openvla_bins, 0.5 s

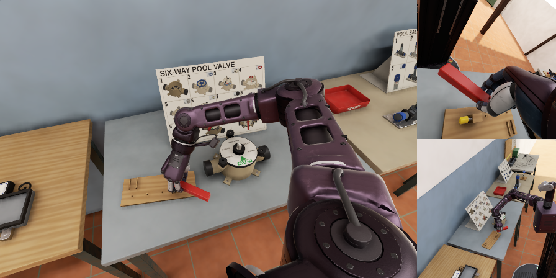R -81 134 601, 0 65 76, -44 68 -59, 17, tips 12 24 104, 20 53 105, 5 53 105, -8 35 48, -18 34 43. Base. Camera 1463, 0 -66 -75

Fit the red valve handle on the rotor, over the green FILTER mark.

198 76 137 127 177 184 5 128 128 128 128 128 128 128 128 128 128 128 128 128 128 128 128 128 128
